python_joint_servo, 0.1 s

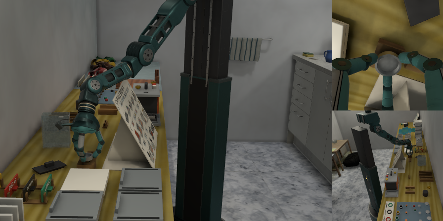R joints 0 40 34 31 -44 129, 631 36 60, 0 0 -100, -83 -56 0, 42, tips 0 -29 152, 27 15 152, -25 14 152. Torso joints 796. Base. Camera 1470 1143 620, -72 -63 -27, -66 75 3
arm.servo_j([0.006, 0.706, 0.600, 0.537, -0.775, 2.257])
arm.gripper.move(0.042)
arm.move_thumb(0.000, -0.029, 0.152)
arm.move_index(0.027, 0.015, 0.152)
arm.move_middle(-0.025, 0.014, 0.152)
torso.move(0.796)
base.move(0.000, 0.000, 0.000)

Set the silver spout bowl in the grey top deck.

arm.servo_j([0.006, 0.704, 0.604, 0.536, -0.777, 2.258])
arm.gripper.move(0.027)
arm.move_thumb(0.000, -0.016, 0.148)
arm.move_index(0.010, 0.006, 0.146)
arm.move_middle(-0.008, 0.004, 0.145)
torso.move(0.821)
